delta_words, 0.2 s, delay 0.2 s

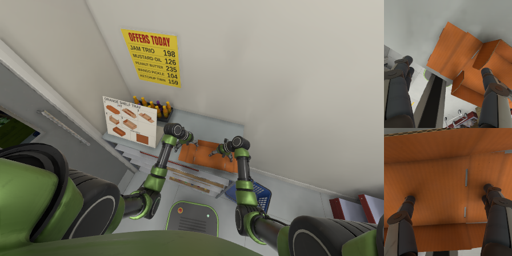R 200 847 353, 1 100 1, 98 -1 -21, 126, tips 0 -75 146, 12 74 147, -12 74 146. L -38 776 394, -3 100 -1, 97 3 22, 126, tips 0 76 145, 12 -74 147, -12 -75 146. Base. Camera 862, 0 81 58, 100 0 0

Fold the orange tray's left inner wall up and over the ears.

R down 10 near 2 tipnear 1 tipright 1 close 9t500506502i500496501m500497501 L left 91 up 1 away 2 tipnear 1 tipleft 2t500500500m500500500 B500500500
